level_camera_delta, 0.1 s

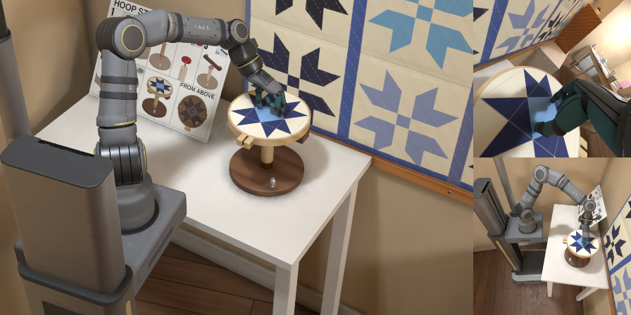R 99 1212 1555, 0 100 0, 83 0 -56, 29, tips 13 11 105, 13 68 105, 5 36 63. Base. Camera 1425, 1 66 75, 100 -1 0

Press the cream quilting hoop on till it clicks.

R500512500500500500499t500500500i500500500m500500500
